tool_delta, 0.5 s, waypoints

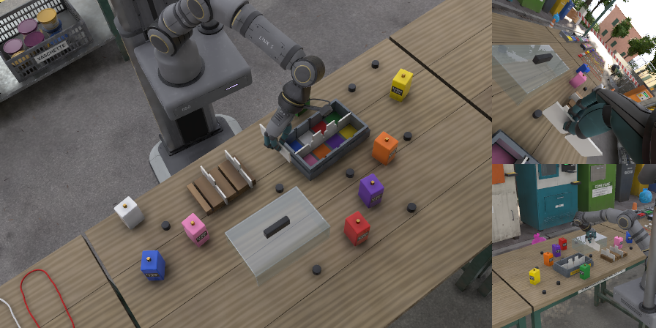R -32 1145 741, 0 100 0, -80 0 -60, 0, tips 13 33 104, 20 46 105, 6 46 105. Base. Camera 1285, -9 85 51, 99 10 0

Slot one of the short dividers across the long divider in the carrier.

R522401535500500498499t501508497i500496498m500497499 B500500500
